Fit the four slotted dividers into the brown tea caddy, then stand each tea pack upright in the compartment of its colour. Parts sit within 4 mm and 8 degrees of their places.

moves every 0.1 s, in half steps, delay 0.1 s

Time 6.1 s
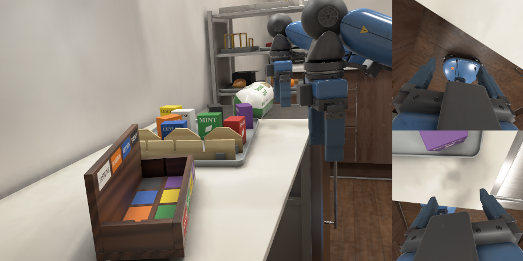C513 R563554549500600500503500600094e635520525 L555554420500600500503500600094e630520409

hold
R500494500 L500494500
R500482500e500482500 L500482500e500482500
R500466500e500464500 L500466500e500464500
R502454500e500456500 L502454500e500456500
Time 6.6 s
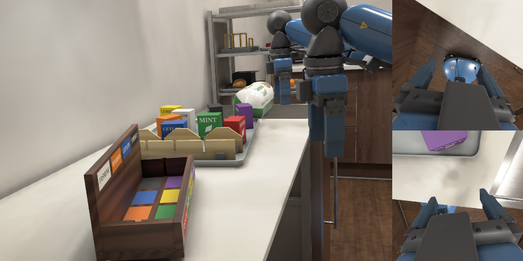C513 R562551550500600500503500600094e634519525 L555551420500600500503500600094e630519409

R502446500e498456500 L502446500e498456500
R500450500e498458500 L500450500e498458500
R500458500e500460500 L500460500e500460500
R500462500e500460500 L500462500e500460500
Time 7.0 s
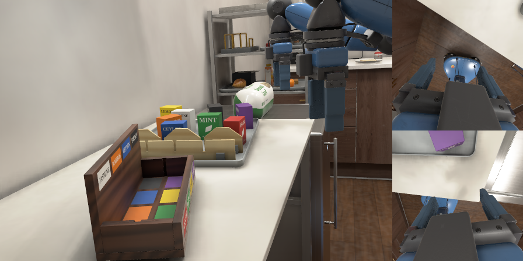C513 R563540549500600500503500600094e634509525 L555540420500600500503500600094e629509409

R500464500e502460500 L500462500e500460500
R500472500e504462499 L500472500e504462499
Re504478499 L502488500e504478499
R502498500
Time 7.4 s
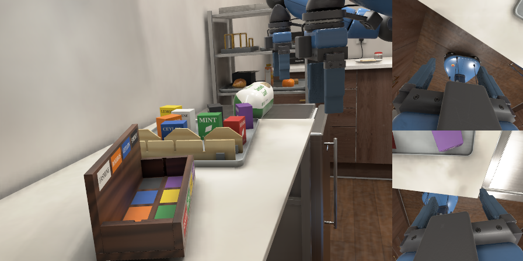C513 R562533550500600500503500600094e634500525 L555533420500600500503500600094e630500409

hold
hold
hold
hold
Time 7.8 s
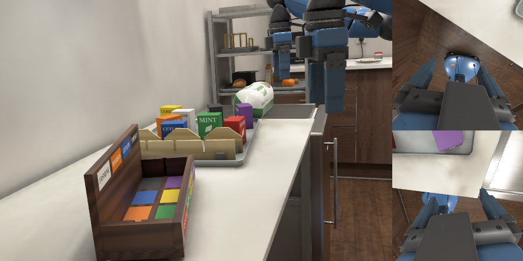C513 R563534549500600500503500600094e635499525 L555533420500600500503500600094e630499409

B502500502
B505501505
B509503509
B513504513
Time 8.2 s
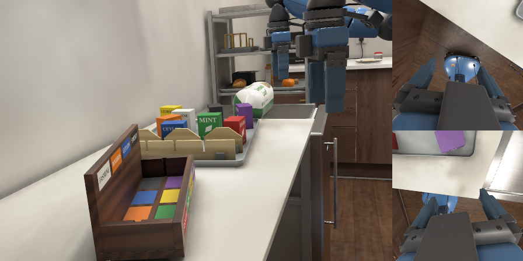C513 R561533548500600500502500600094e633499524 L554533419500600500502500600094e629499408

B517504517
B520505520
B523506523
B525507525
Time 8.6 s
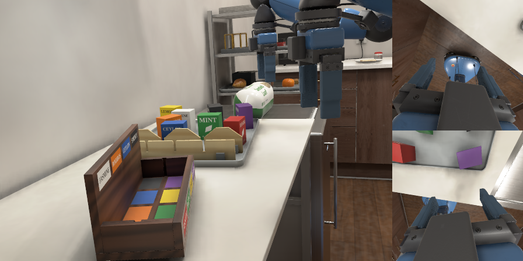C513 R547533538500600500496500600094e623499519 L548533409500600500496500600094e625499403

B528507527
B529508529
B531508531
B532509533
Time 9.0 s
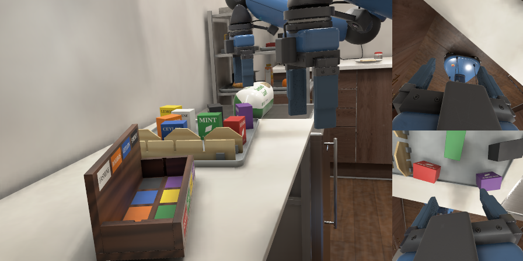C513 R531533524500600500489500599094e605499510 L541533395500600500488500599094e617499394

B533509534
B533509534
B533509533
B533509533
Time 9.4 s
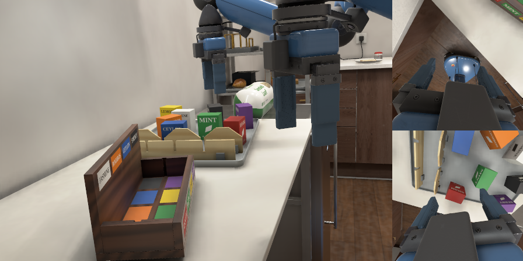C513 R510534502500600500478500598094e586499496 L533533375500600500478500598094e609499383

B532509532
B530508530
B528508528
B526507527
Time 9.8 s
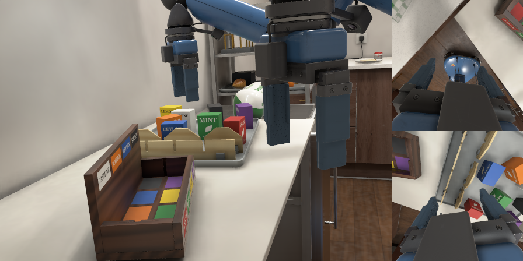C513 R492534480500600500469500595094e568499481 L528533356500600500469500595094e603499370

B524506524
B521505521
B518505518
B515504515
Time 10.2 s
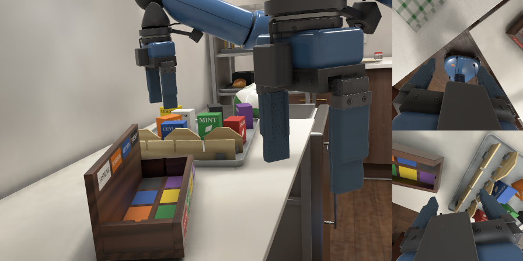C513 R478534459500600500461500592094e555499468 L525533339500600500461500592094e598499361

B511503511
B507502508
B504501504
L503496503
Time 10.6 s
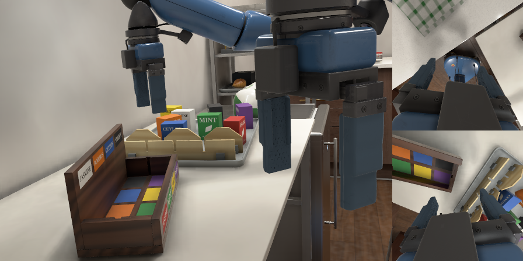C513 R474534451500600500458500591094e550499462 L524534332500600500458500591094e597499356

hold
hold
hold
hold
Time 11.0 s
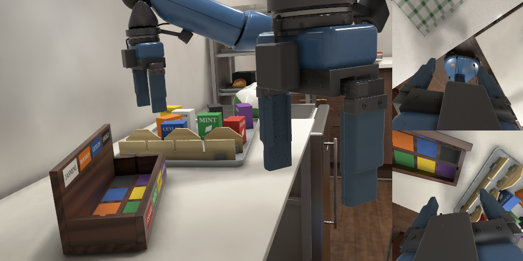C513 R474533452500600500458500591094e550499462 L524533333500600500458500591094e597499356

R500498500500502502481
R504486507498508509500
R509476520498516517460
R516486541497534515460
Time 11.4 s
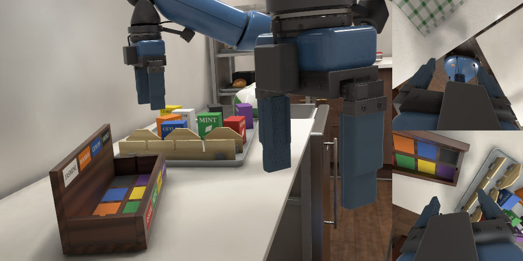C513 R474531453495600499462499593078e551500462 L524533332500600500458500591094e597499356

R525502560496550509460
R527510570498558507463
R525514570499558504500
R520530559499550504500
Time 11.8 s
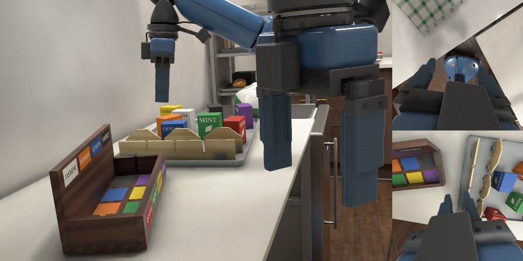C513 R480532466488599501500499600021e559504466 L524533333500600500458500591094e597499356

R517546543499538504500
R510554524500520502500
R504556509
R500550500
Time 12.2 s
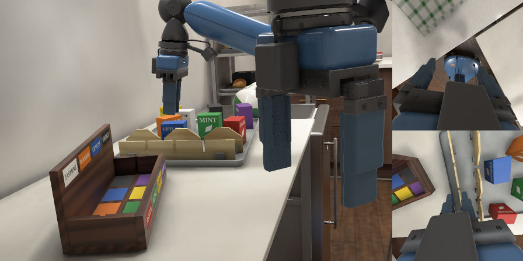C513 R482542474486599503523500597020e567507469 L524533333500600500458500591094e597499356

R500538498500500500500
R500522500
hold
hold
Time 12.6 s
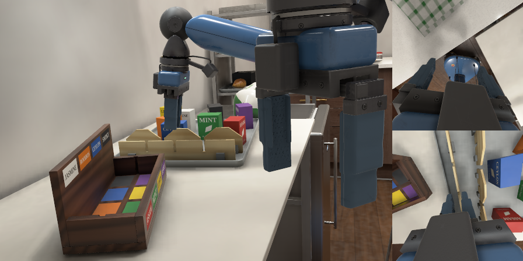C513 R482549474486599503523500597020e569508469 L524533333500600500458500591094e597499356

hold
hold
R502516500
R502534500
R502540500
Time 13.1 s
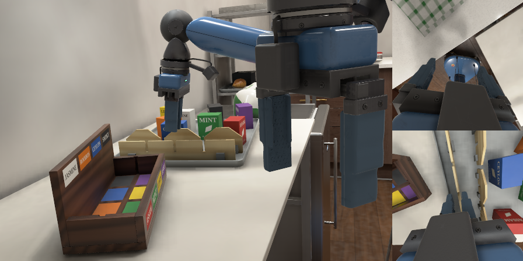C513 R483552474486599503523500597020e569508469 L524533333500600500458500591094e597499356

R500538500
R500534500
R500526500500500500480
R500514500
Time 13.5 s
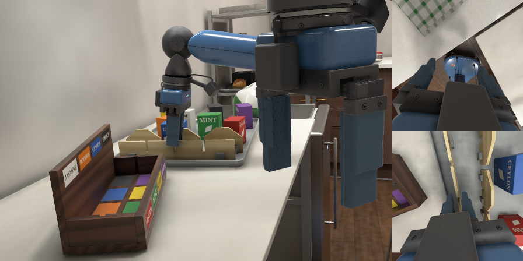C513 R483560474487599503523500597020e570508469 L524533333500600500458500591094e597499356

R500506500
hold
hold
hold
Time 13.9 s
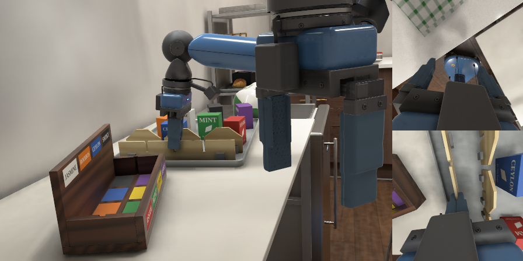C513 R483562474487599503523500597004e570508469 L524533333500600500458500591094e597499356

hold
hold
R502478500
R500454498500502500500
R498436490500510498500
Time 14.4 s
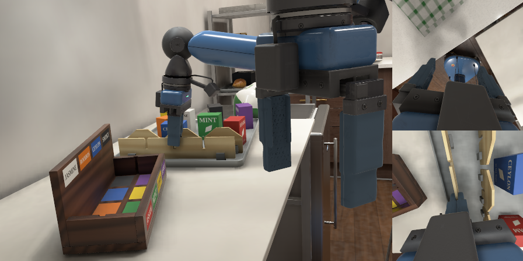C513 R483558474486599504523500597004e570508469 L524533333500600500458500591094e597499356

R493428479498520499500
R486444460498538499500
R482468443497554497500
R478486435497562497500
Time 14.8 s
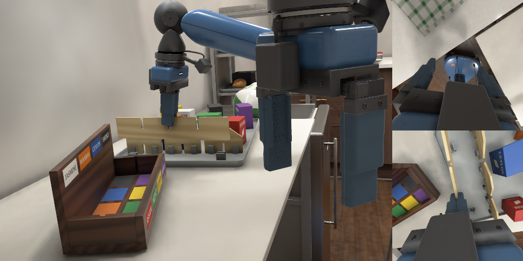C513 R480546468488599505545501590004e566507467 L524533333500600500458500591094e597499356

R475494432498562499500
R476494426498562499500
R475494420500562498500
R473494414500562500500
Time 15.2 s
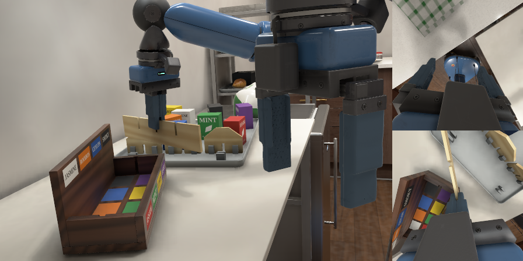C513 R475544452494599508581500559004e557503461 L524533333500600500458500591094e597499356

R469494407498560500500
R468494403498552500500
R468492403500546500500
R469494407500538500500
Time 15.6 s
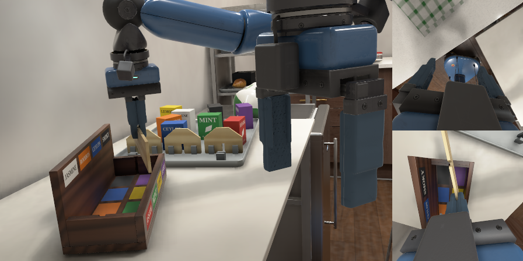C513 R468543431499599510598499520004e546496452 L524533333500600500458500591094e597499356

R471498414499530502500
R481510439499520502500
R490520465498512500500
R495514487
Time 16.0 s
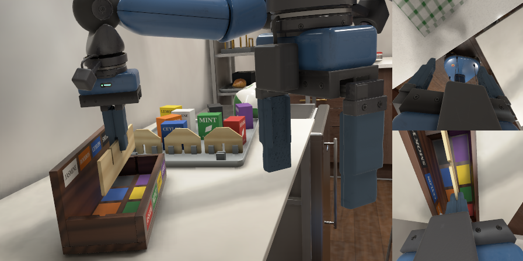C513 R463544415500599511600500501004e536486442 L524533332500600500458500591094e597499356

hold
hold
R502500501
hold
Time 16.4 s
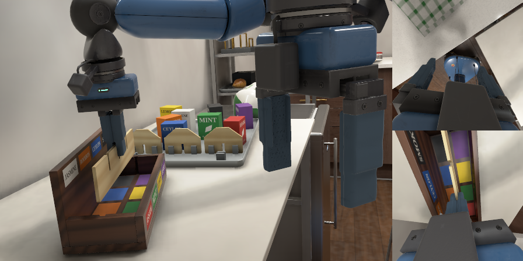C513 R463546413500600510600500498004e535484441 L524533333500600500458500591094e597499356

hold
R500502502502500500500
R501506504506500501500
R502508501506500501500
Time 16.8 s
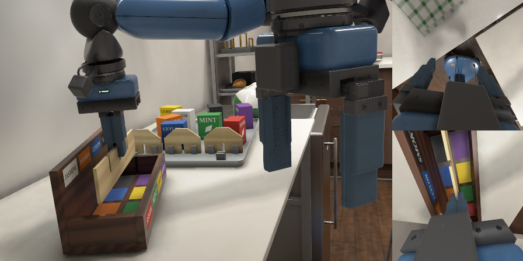C513 R463546414501599511600500498004e535484441 L524533332500600500458500591094e597499356

R502508500
R500510502
R500508502
R500508502
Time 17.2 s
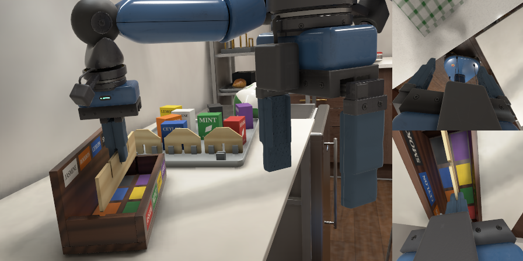C513 R463548414500599513600500498004e535484440 L524533332500600500458500591094e597499356

R501506504
R501504504
R500504502502500501500
R500508502504500501500
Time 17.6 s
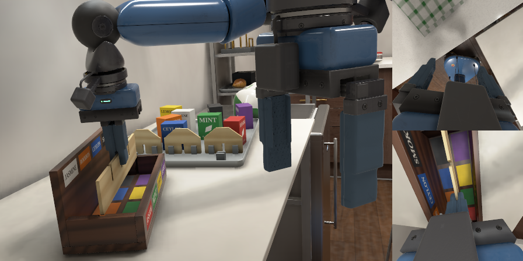C513 R463550414500599514600500498004e535484440 L524533332500600500458500591094e597499356

R500508500
R500510500502500500500
R500512500502500500500
R500512500
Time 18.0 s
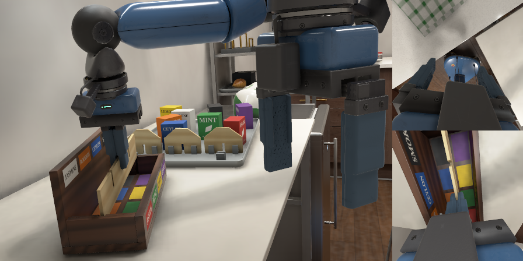C513 R463552414500598517600500498004e535483438 L524533332500600500458500591094e597499356

R500512500
R500514502
R500514502
R501514504
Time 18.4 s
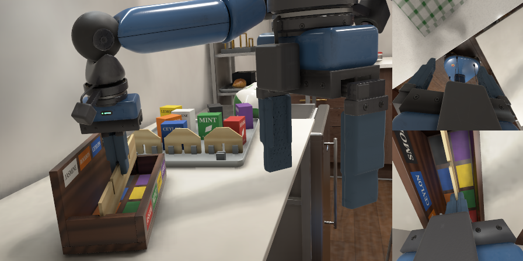C513 R463554414500598518600500498004e534481438 L524533332500600500458500591094e597499356

R501518504
R499500502500500498500
R499500502500500498500
hold
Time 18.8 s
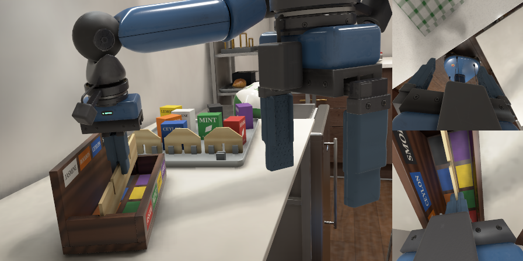C513 R463554414500598518600500498004e533481438 L525533333500600500458500591094e597499356

R500500502
hold
hold
R501496504
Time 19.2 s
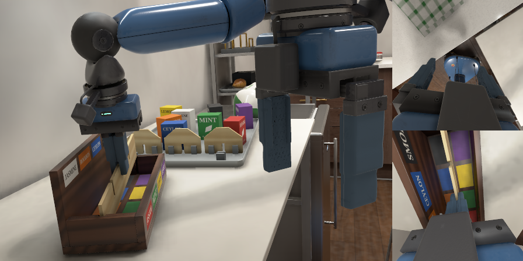C513 R463554414500598518600500499004e534481438 L524533332500600500458500591094e597499356

R500494502498502499500
R500492500496500499500
R500488500494500501500
R502488500494500501500
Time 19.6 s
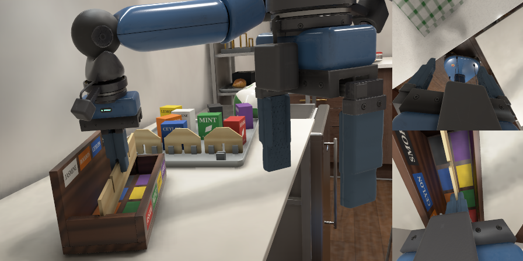C513 R463553414500599515600500498004e534482439 L524533333500600500458500591094e597499356

R502488500494500499500
R502490500494500499500
R500494500494500499500
R500496500494500499500
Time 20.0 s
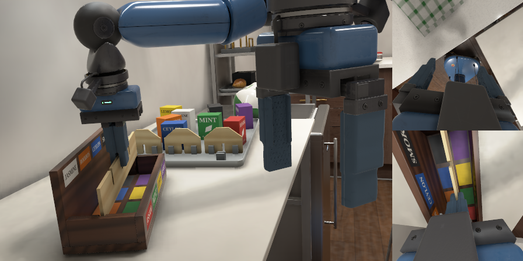C513 R463550414500599511600500498004e535484440 L524533333500600500458500591094e597499356

R500500500
R500504500498500500500
R500506502496500501500
R500508502
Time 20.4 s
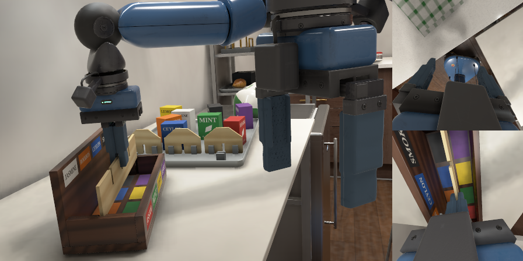C513 R463551414500600508600500498004e536485441 L524533333500600500458500591094e597499356

R500510502498500500500
R500510502498500500500
R500510502498500500500
R500510502
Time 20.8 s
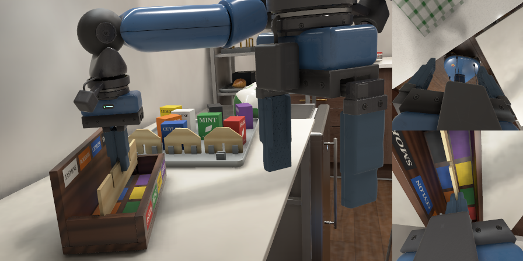C513 R463553414500600506600500498004e536486442 L524533332500600500458500591094e597499356

R502510501
R502510501
R500510502
R500510502
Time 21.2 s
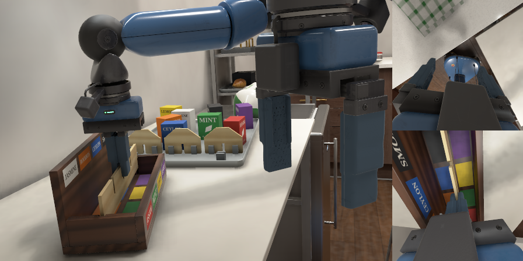C513 R463556414500600506600500498004e536486442 L524533332500600500458500591094e597499356

R500510502
R500512502
R500512502
R500510502500500500510
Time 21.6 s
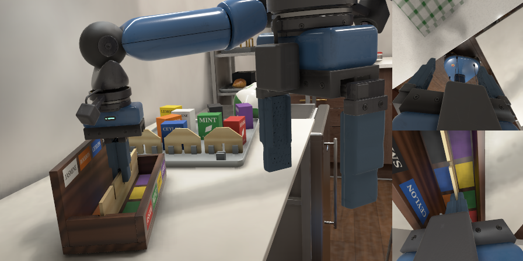C513 R463558414500600506600500498004e536485442 L524533332500600500458500591094e597499356

hold
R500502502
hold
hold
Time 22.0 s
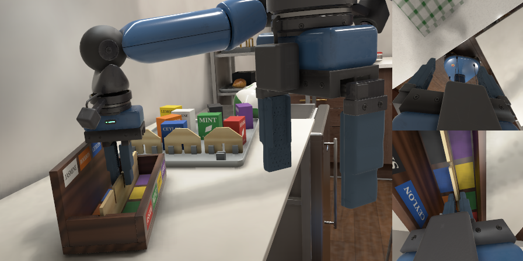C513 R463559414500600506600500498014e535485442 L524533332500600500458500591094e597499356

hold
hold
hold
hold
hold
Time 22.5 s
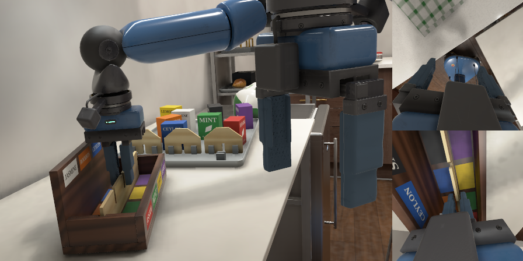C513 R463559414500600506600500498014e535485442 L524533333500600500458500591094e597499356

R502480500
R503458505500498500500
R513446521500490500500
R528446541500478502500
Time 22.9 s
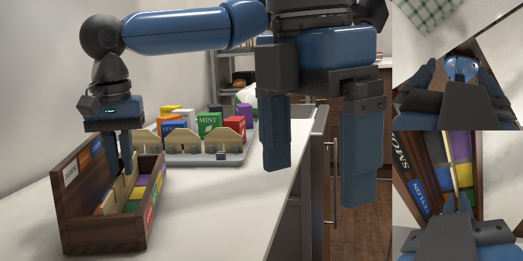C513 R464553415500600506600500500014e537486443 L524533332500600500458500591094e597499356

R546462561502466501500
R555480575502458501500
R559492583505456503500
R557496585505456503500
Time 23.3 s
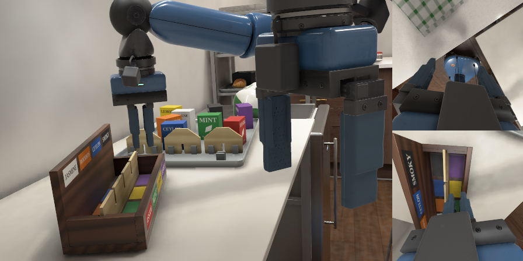C513 R473546429496600506596503526014e549497451 L524533333500600500458500591094e597499356

R559496583504454501500
R559496583506454501500
R559498583507454502500
R559498583507454502503
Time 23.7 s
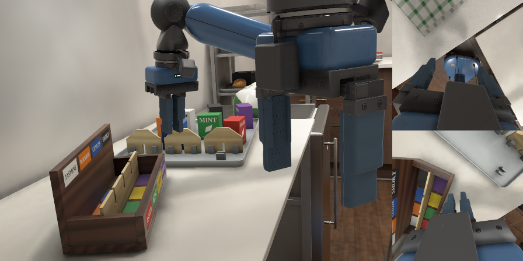C513 R486545448491599507582503558014e565506460 L524533333500600500458500591094e597499356

R559496583507454502500
R557496583505454503500
R557496583505454503500
R557496581505456503500
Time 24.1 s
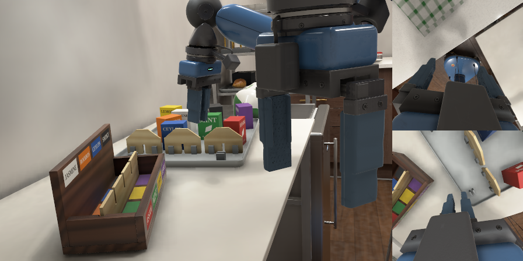C513 R499544466486599506556503583017e581510466 L524533333500600500458500591094e597499356

R556498577505456505500
R552504570505460505500
R537514551505470503500
R519520528502484501500
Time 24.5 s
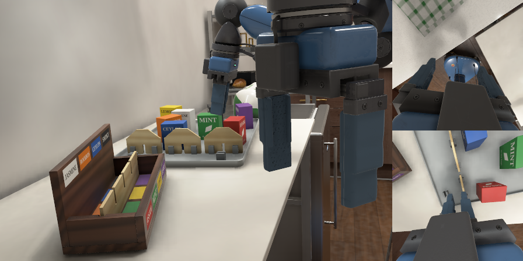C513 R511545482480598504528502596017e596511467 L524533333500600500458500591094e597499356

R507516511500494500500
hold
R500500500502500500500
hold
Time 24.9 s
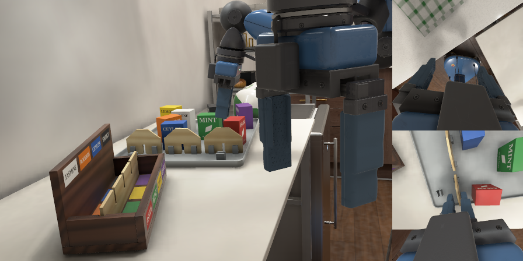C513 R512547485480598503523501597017e599511466 L524533333500600500458500591094e597499356

hold
R502514500
R500528500
R500532498500502500500
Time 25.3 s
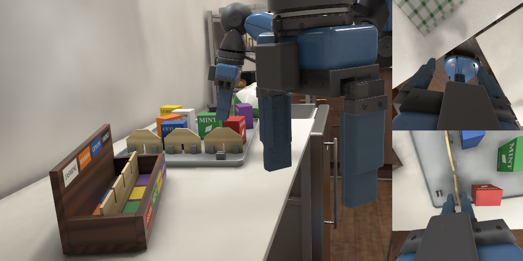C513 R512549485480598504523501597017e600511466 L524533333500600500458500591094e597499356

R500532498
R500528500
R500522500
hold
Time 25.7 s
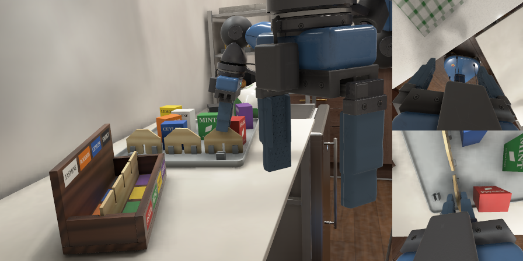C513 R512556484480598504524501597017e601511466 L524533333500600500458500591094e597499356

R500502500
hold
R500500500500500500483
hold
R500500500
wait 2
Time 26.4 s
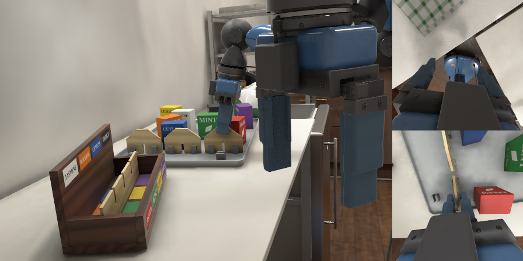C513 R512557484480598504524501597015e602511466 L524533333500600500458500591094e597499356

hold
hold
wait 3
R500478502
R500452500
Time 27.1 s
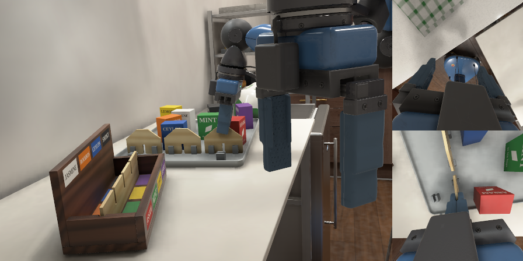C513 R512557484480598504524501597004e602511466 L524533333500600500458500591094e597499356

R496432493
R489424482500498500500
R474442453500496500500
R457468424500494500500
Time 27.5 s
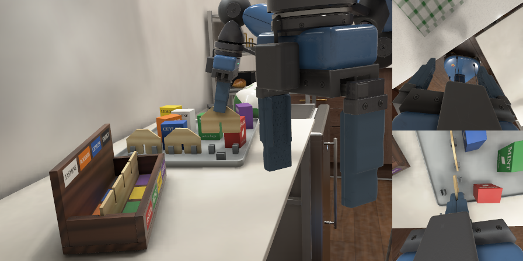C513 R510542481479598504523501597004e598511467 L524533333500600500458500591094e597499356

R447486410500494498500
R447494406498494499500
R447496406498494500500
R448496405498492500500
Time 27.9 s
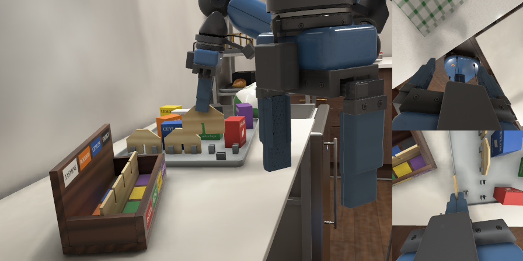C513 R499539461480598503518500598004e586511467 L524533333500600500458500591094e597499356

R448494405498492500500
R447494406499494502500
R447494406500494500500
R447494406500492500500
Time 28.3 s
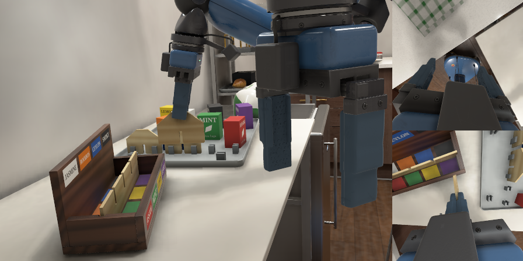C513 R489538443479598502514500599004e573509461 L524533333500600500458500591094e597499356

R447496406498492500500
R447496406498492500500
R447494406499494502500
R449494407499494502500
